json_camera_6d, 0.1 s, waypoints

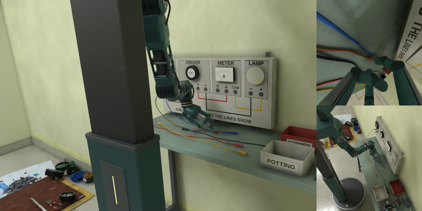R 258 112 1353, 74 67 -5, 59 -69 -41, 32, tips 0 29 106, 19 11 153, -19 11 152. Base. Camera 1357, -9 -96 -26
{"arm": {"position": [0.258, 0.112, 1.353], "rotation": [0.308, -0.275, 0.911, 0.593, -0.694, -0.409], "gripper": 0.032, "thumb": [0.000, 0.029, 0.106], "index": [0.019, 0.011, 0.153], "middle": [-0.019, 0.011, 0.152]}, "base": [0.000, 0.000, 0.000]}

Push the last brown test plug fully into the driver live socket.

{"arm": {"position": [0.260, 0.130, 1.356], "rotation": [0.306, -0.279, 0.910, 0.596, -0.689, -0.412], "gripper": 0.032, "thumb": [0.000, 0.030, 0.106], "index": [0.019, 0.011, 0.153], "middle": [-0.019, 0.011, 0.152]}, "base": [0.000, 0.000, -0.001]}
